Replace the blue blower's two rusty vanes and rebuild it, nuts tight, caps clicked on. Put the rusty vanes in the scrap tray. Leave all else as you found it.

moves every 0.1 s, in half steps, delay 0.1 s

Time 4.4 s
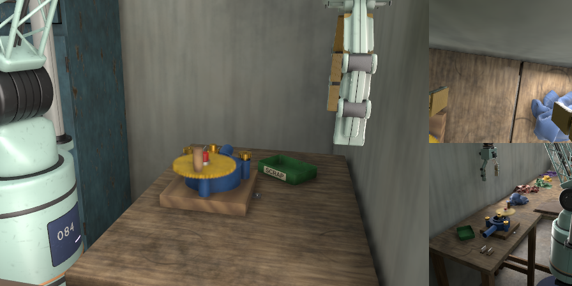C517 R546535382500600500477500403176e453395430

hold
B496500500
B486500500
B473500500
B460500500
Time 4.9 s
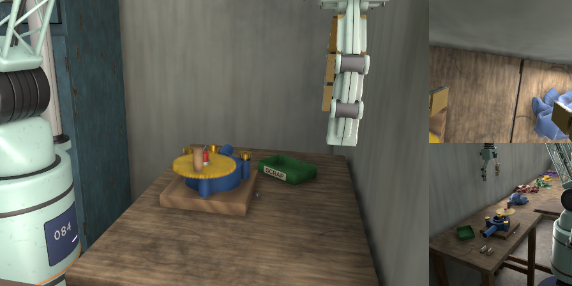C517 R542535383500600500477500403176e451395431

B450500500
B444500500
B442500500
B444500500
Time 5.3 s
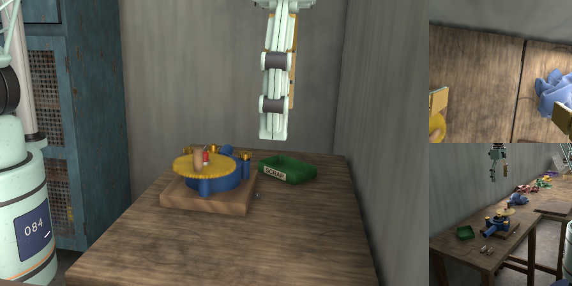C517 R521535388500600500477500403176e432395435

B449500500
B458500500
B469500500
B482500500
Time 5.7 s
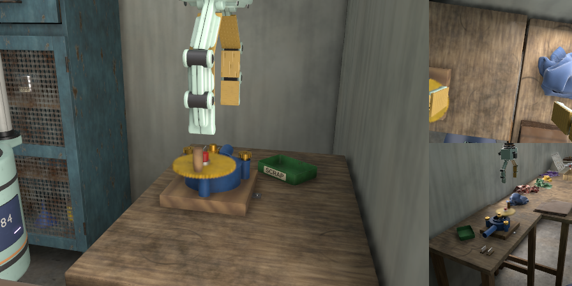C517 R500535393501600500477500403176e410395441

hold
hold
hold
hold
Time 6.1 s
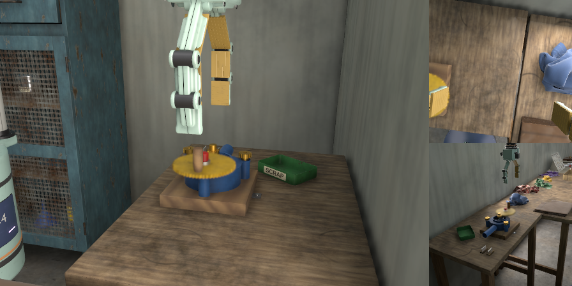C517 R498535394500600500477500403176e405395442

hold
R499502517500508500460
R496504539500518500460
R496506564500530500460
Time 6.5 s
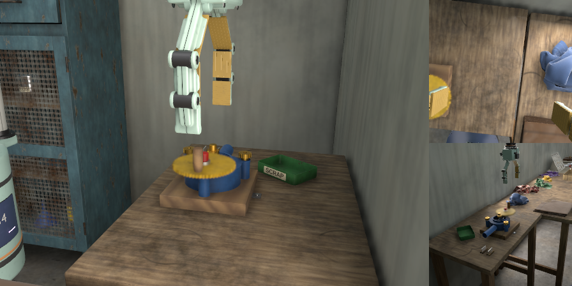C517 R498535396500600500473500404173e405395442

R494510580500538500460
R494512592500542500460
R495512594502544499460
R494514592503544501460
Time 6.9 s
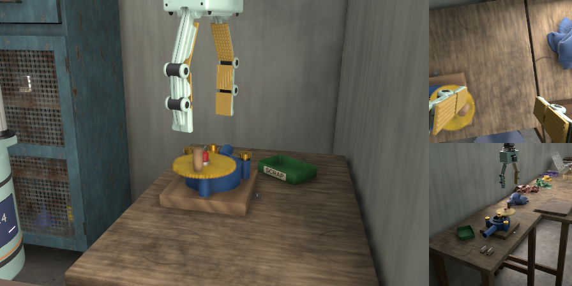C517 R496537414500600499446499416117e403392450

R492516593503544501460
R492518593502544499460
R494522592504544499460
R494526590504544501471
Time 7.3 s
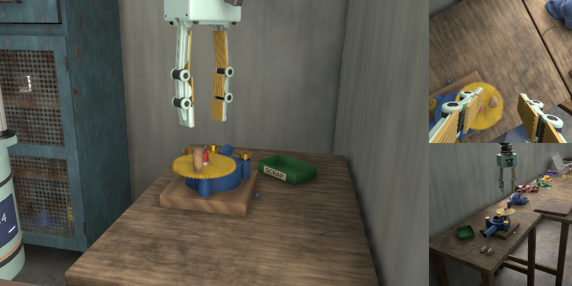C517 R495541434500600498421499438060e401390459

R495532588504544501500
R495536582504542499500
R495542569504538499500
R497540547504530501500
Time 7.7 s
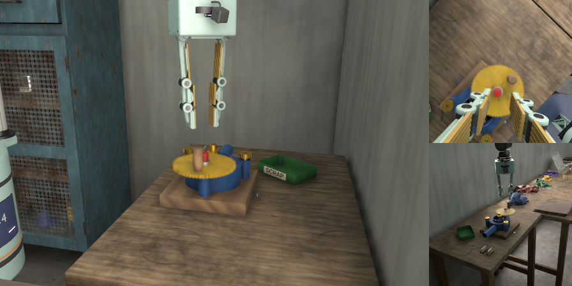C517 R494548452500600498406500467038e403390467

R499536523504520501500
R500520506504510499500
hold
hold
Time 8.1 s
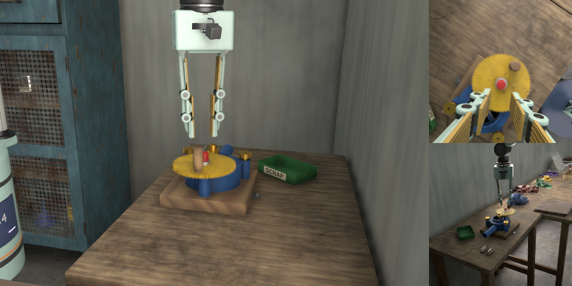C517 R493555457500600499402500480038e406391469

hold
hold
hold
R503500501
hold
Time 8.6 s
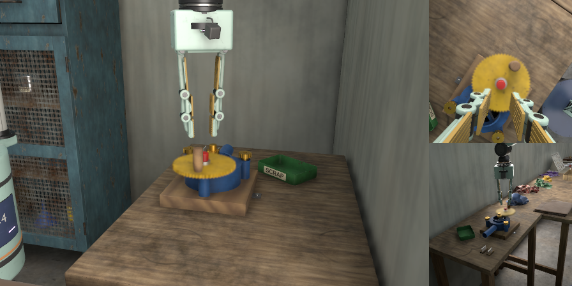C517 R493554457500600500402500479038e406391468

hold
hold
R502514487
R506530473
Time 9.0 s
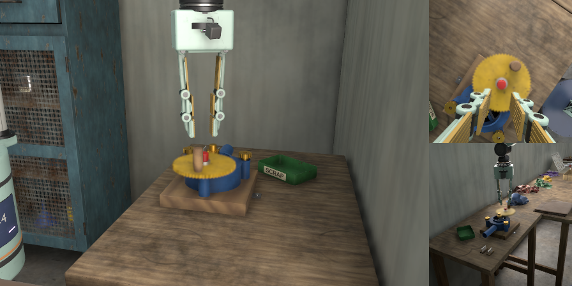C517 R494554457500600500402500479038e406391468

R506546475
R504552486
R502542493498500501500
R499528496
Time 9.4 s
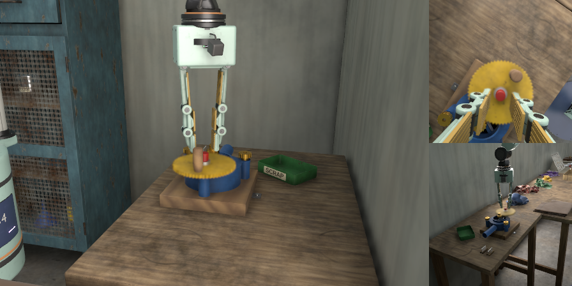C517 R495563453500600501402500479038e413395465

R500512500
hold
hold
R498500501500500500462
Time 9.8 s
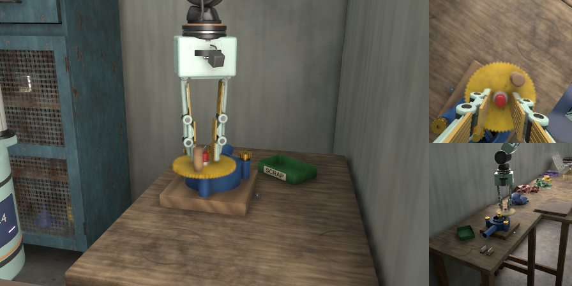C517 R495567452500600500402500479038e416396465

hold
R500500500
hold
hold
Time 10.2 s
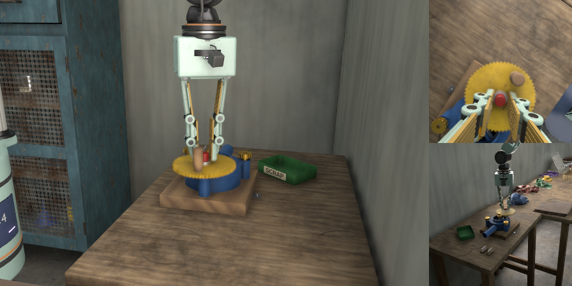C517 R495567452500600500402500479020e415396465

hold
hold
hold
R500488500
R500478500
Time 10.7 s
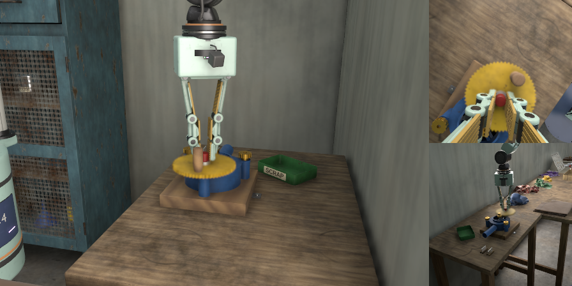C517 R495567452500600500402500479018e416396465

R500466500
R500472500
R500488500
hold
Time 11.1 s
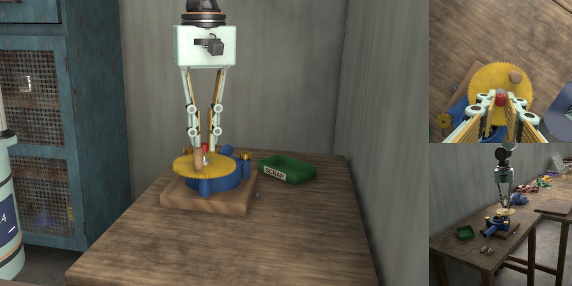C517 R495561452500600500402500479018e412394466

hold
R500500500
R497496499
R492478496
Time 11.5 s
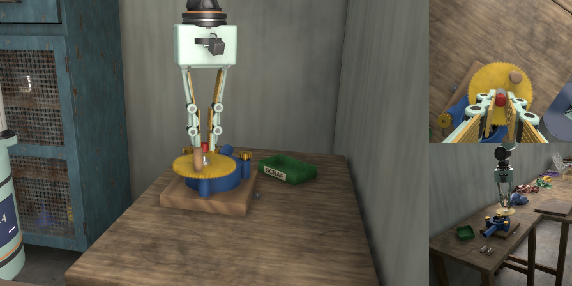C517 R495561452500600500402500479018e412394466

R484458489
R459448471
R435456456
R419484446
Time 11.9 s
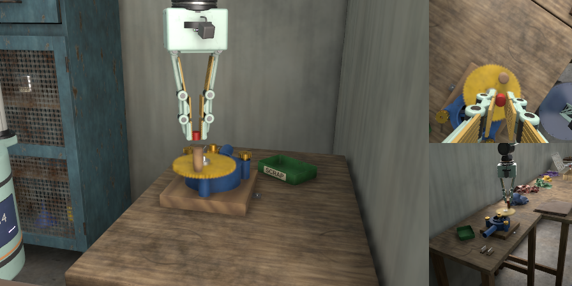C517 R489553448500600500402500479018e404390465

R417518445
R427554450
R440576458
R456594468
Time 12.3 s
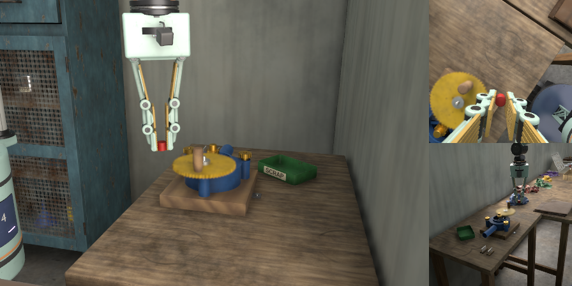C517 R472558437501600501402501479018e394387460

R467602477
R479606486
R484606490
R490594495
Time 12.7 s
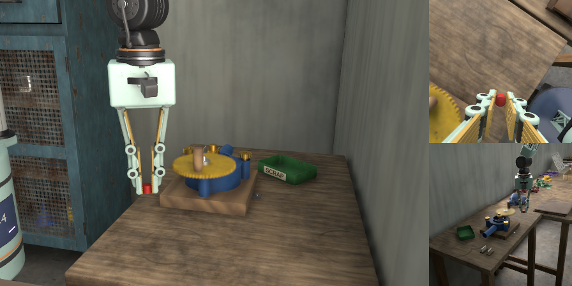C517 R466580432499600501402500479018e407393453

R495576497
R498550501499500498500
R500530500
R500512500
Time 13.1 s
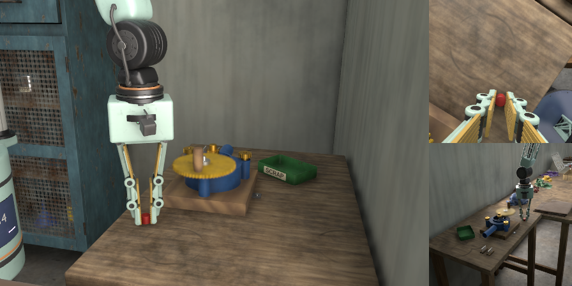C517 R465595432500600500402500479018e420402448

hold
hold
R500502500500500500520
hold
hold
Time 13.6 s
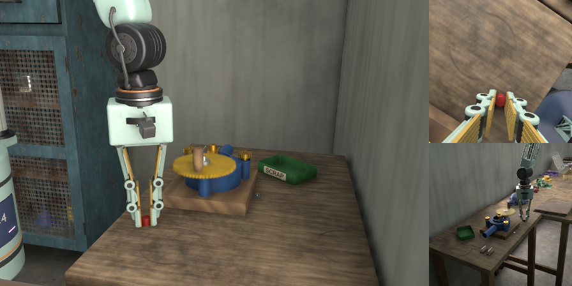C517 R465596432500600500402500479018e422403447

hold
hold
hold
hold
hold
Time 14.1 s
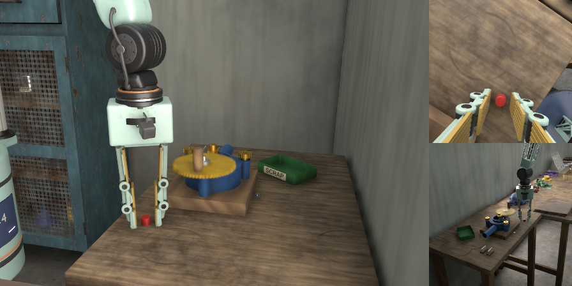C517 R465596432500600500402500479038e422403447

R500478500500500500506
R500452500
R501424502
R505408503
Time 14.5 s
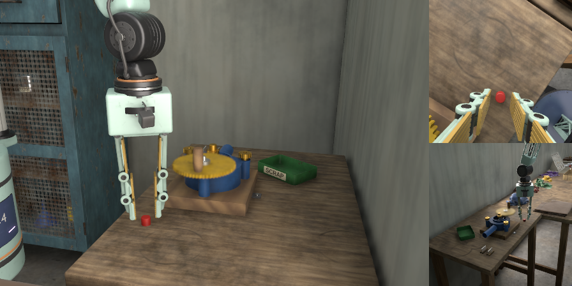C517 R465589432500600500402500479043e417400449

R511398507
R516398510
R524402515
R533406523
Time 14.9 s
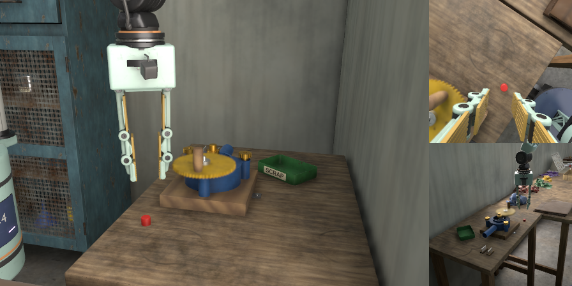C517 R467567433501600500402501479044e401390456

R546416531
R559430540
R573458550
R579490554
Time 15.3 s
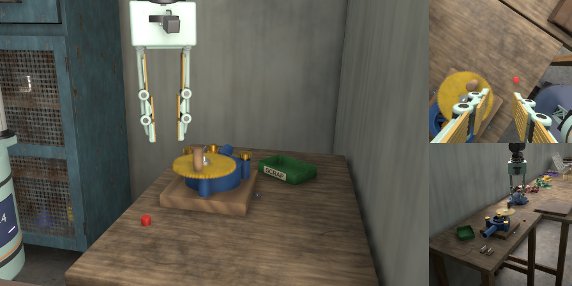C517 R478550441500600499402500479044e393386462

R576530551
R565560544
R548578531
R527578519
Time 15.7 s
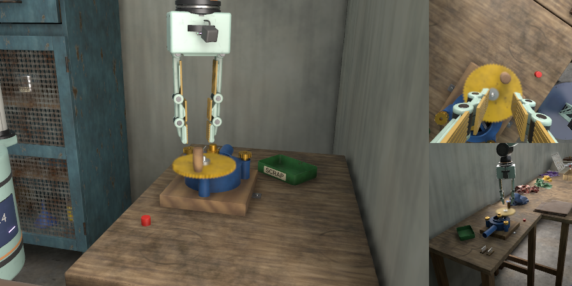C517 R493558451499600499402498479044e407391465

R511560507
R503538503
R500516500
hold
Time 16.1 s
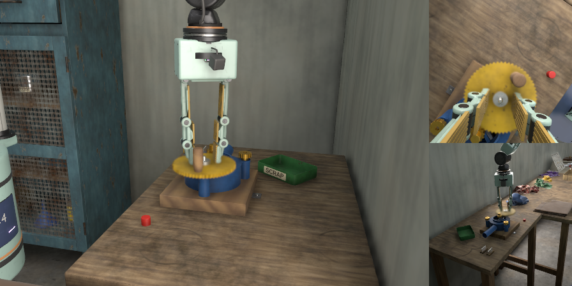C517 R495569452499600500402499479044e417397465

hold
R498500501500500500460
R500500500500500500460
R500500500500500500460
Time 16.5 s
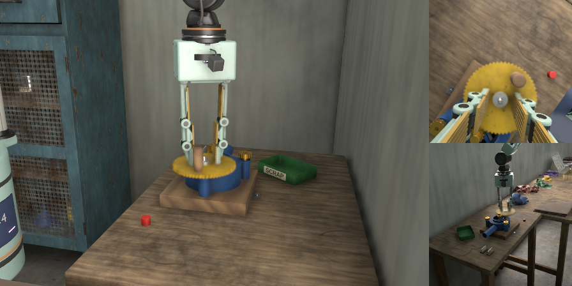C517 R495569452500600500402500479044e417397465

hold
R500500500500500500466
hold
hold
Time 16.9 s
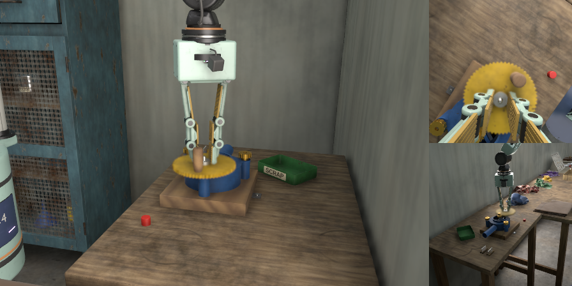C517 R495569452500600500402500479025e417397465

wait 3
R500480500
R500456500
R496428495
R493416484
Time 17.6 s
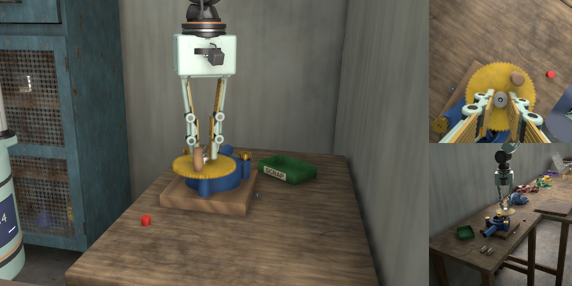C517 R495564452500600500402500479025e414395465

R482418464
R474434445
R466464429
R461500420
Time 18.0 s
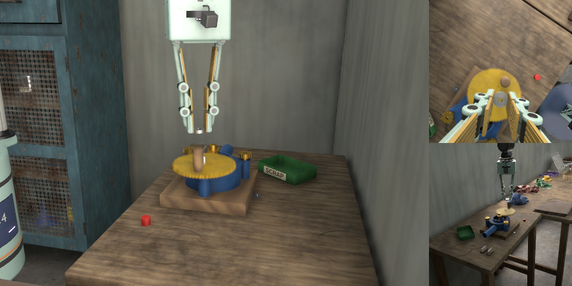C517 R491548445501600500402501479025e401389464

R462538422
R465564431
R471582444
R477590455
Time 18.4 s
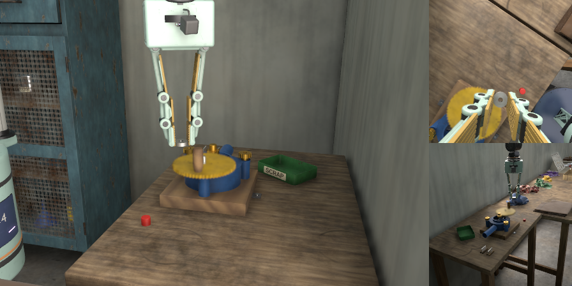C517 R483553429500600502402501479025e400390456

R483598466
R488602475
R493602484
R492600490
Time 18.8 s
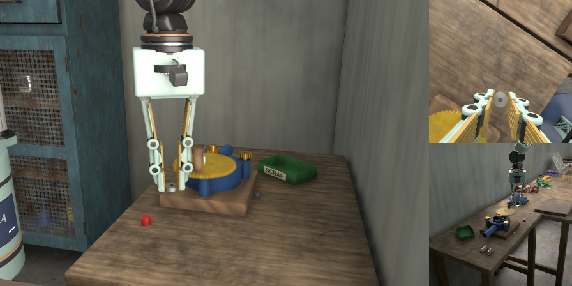C517 R480574421500600501402500479025e412397447

R496588493
R497570497
R498546501
R500526500
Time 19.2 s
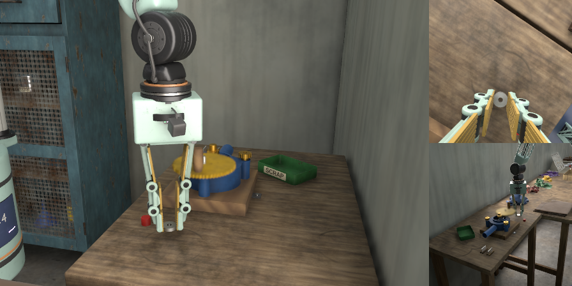C517 R479592419499600500402500479025e424406441

R500510500
hold
hold
R500502500500500500519
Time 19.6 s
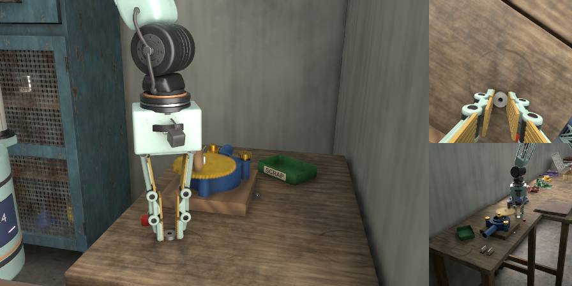C517 R479596419500600500402500479025e427408441

hold
hold
hold
hold
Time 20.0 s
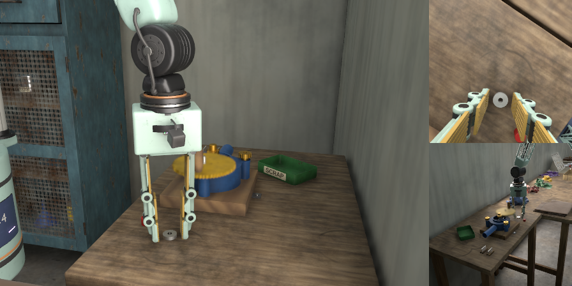C517 R479596419500600500402500479044e427408441

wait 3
R500478500500500500540
R501454502500500500540
R501426504500500500540
R504414505500500500540
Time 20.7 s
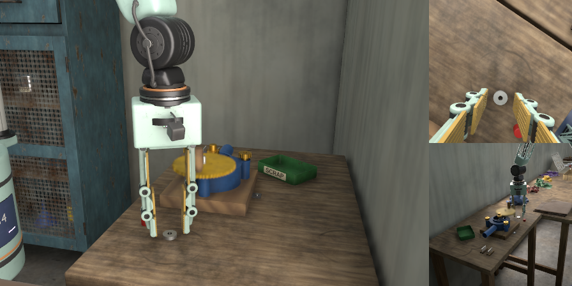C517 R479591419500600500402500479057e423405442

R506402511500500500540
R508402518501500502540
R514406529501500502540
R521412537501500502540
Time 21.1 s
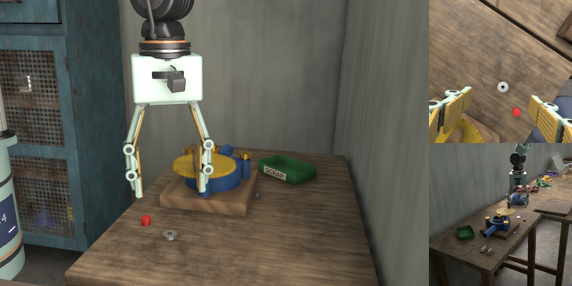C517 R480571422501600499402501479114e409395449

R528426554503500501527
R534442567
R540474577
R542508583
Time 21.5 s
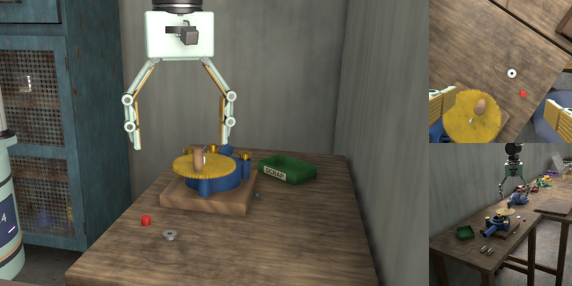C517 R485555433501600499402500480156e402390458

R539544576
R531566563502500499500
R522576543
R515574527
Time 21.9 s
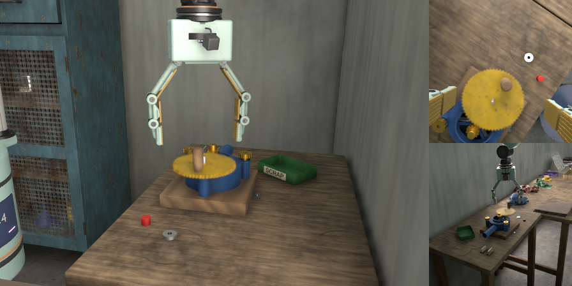C517 R493561449499600499402499480156e411394464

R506554511
R499534504
R498514501
hold
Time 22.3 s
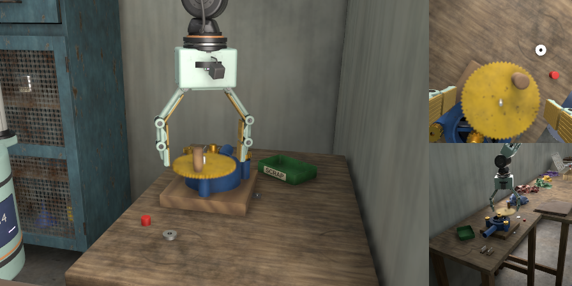C517 R495573452499600499402499480156e420399465

hold
R500500500500500500460
R500500500500500500460
R502500499500500500460
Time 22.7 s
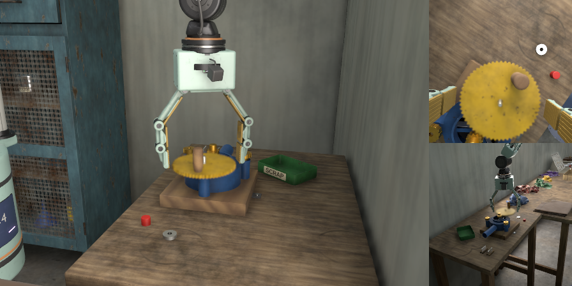C517 R495574452500600500402500480156e420399464

hold
R500500500500500500460
R500500500500500500490
R500500500500500500490
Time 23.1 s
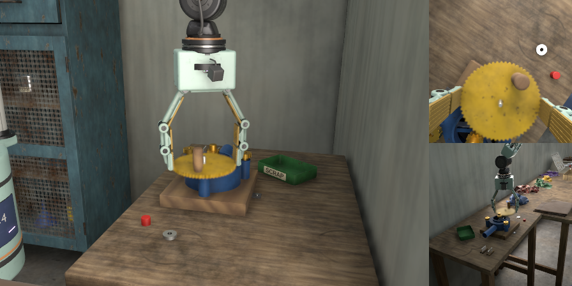C517 R495574452500600500402500480137e420399464

R500500500500500500490
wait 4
R500480500
R500456500
R499438498
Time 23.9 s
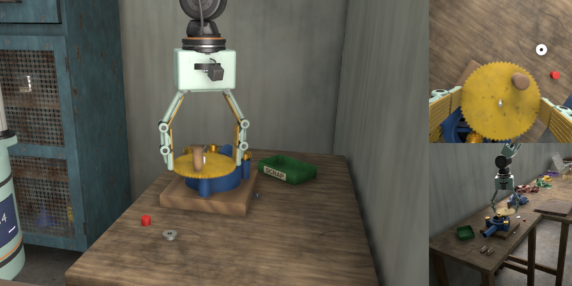C517 R495572452500600500402500480137e419398464

R504438492
R513452470
R526472445
R536504423
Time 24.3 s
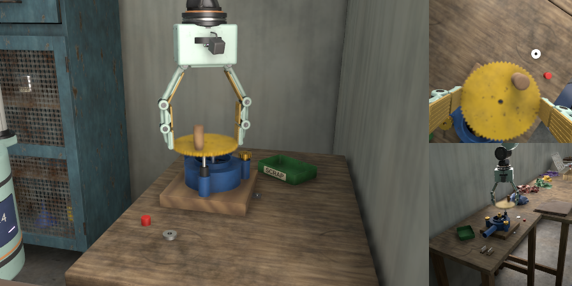C517 R496560450500600499402500480137e412394464

R539524414
R540544416
R538558422
R533572433
